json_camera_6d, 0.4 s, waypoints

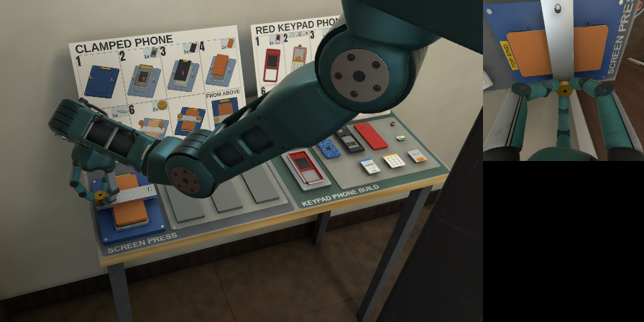R -309 72 1045, -9 80 60, -23 57 -79, 22, tips 0 -17 151, 17 10 152, -19 11 152. Base. Camera 818, 7 -74 -67
{"arm": {"position": [-0.309, 0.072, 1.045], "rotation": [0.969, 0.207, -0.131, -0.229, 0.568, -0.790], "gripper": 0.022, "thumb": [0.000, -0.017, 0.151], "index": [0.017, 0.010, 0.152], "middle": [-0.019, 0.011, 0.152]}, "base": [0.000, 0.000, 0.000]}

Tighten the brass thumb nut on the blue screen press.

{"arm": {"position": [-0.307, 0.071, 1.043], "rotation": [0.331, 0.653, -0.681, -0.932, 0.112, -0.345], "gripper": 0.007, "thumb": [0.000, -0.011, 0.148], "index": [0.003, 0.001, 0.144], "middle": [-0.004, 0.003, 0.145]}, "base": [0.000, 0.000, 0.000]}
